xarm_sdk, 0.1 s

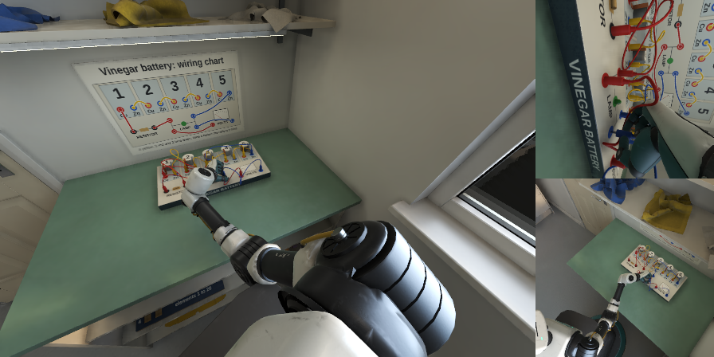R 595 -337 909, -7 -74 -67, 100 -9 0, 1, tips 17 35 106, 18 56 108, 7 45 63, -10 43 56, -22 42 51. Base. Head -45 45. Camera 59 -61 1483, 49 -50 -72, -71 -71 1
arm.set_servo_cartesian([594.7, -337.0, 908.7, 180.0, 48.1, 84.8])
arm.set_gripper_position(9)
arm.move_thumb(17.0, 34.6, 106.3)
arm.move_index(18.5, 56.1, 108.4)
arm.move_middle(6.6, 45.2, 62.6)
arm.move_ring(-10.1, 42.7, 55.8)
arm.move_little(-22.2, 42.0, 51.0)
base.move(0.0, 0.0, 0.0)
head.move(-44.9, 45.0)

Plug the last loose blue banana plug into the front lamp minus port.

arm.set_servo_cartesian([594.1, -335.1, 903.9, 180.2, 48.0, 85.1])
arm.set_gripper_position(4)
arm.move_thumb(21.1, 58.4, 90.3)
arm.move_index(24.5, 33.0, 91.3)
arm.move_middle(6.6, 44.4, 63.2)
arm.move_ring(-10.0, 42.7, 55.8)
arm.move_little(-21.2, 41.2, 51.0)
base.move(-0.1, 0.1, 0.0)
